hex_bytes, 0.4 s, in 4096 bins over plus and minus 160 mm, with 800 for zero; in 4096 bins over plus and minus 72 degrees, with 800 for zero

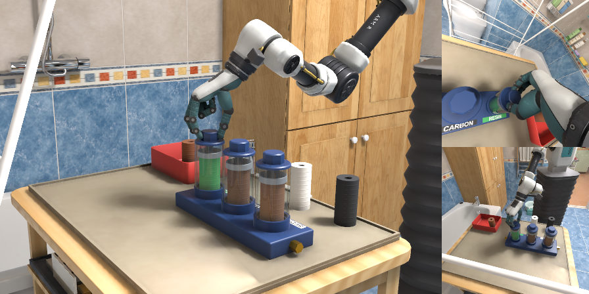R -22 257 1106, 0 100 -1, -100 0 -6, 28, tips 17 25 124, 22 69 125, 3 68 124, -10 43 56, -22 42 51. Base. Camera 1244, 0 25 97, 100 0 0

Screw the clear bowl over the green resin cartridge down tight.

80C80780D7FD7FFCF6DD0800800800800800800800800800800800800800800800800800800
